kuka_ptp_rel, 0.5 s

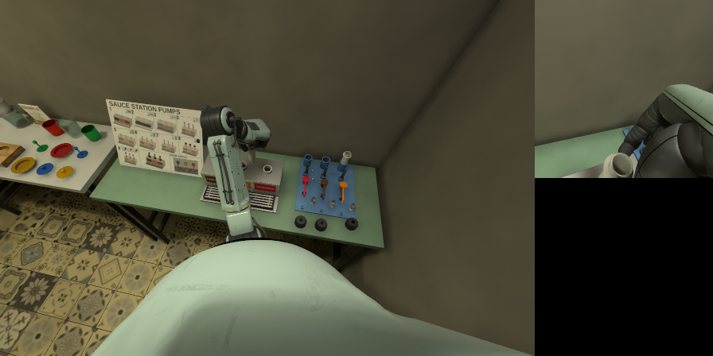R joints -6 25 114 -33 -110 55, 650 -31 250, 19 9 -98, 44 -90 1, 17, tips 19 31 148, 20 81 150, 8 54 76, -14 52 68. Torso joints 637. Base. Head -8 56. Camera 100 -9 845, 55 -8 -83, -14 -99 0

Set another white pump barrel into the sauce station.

PTP_REL {A1 -4.41, A2 0.86, A3 -2.82, A4 -1.93, A5 0.07, A6 3.68}
GRIP(2.2)
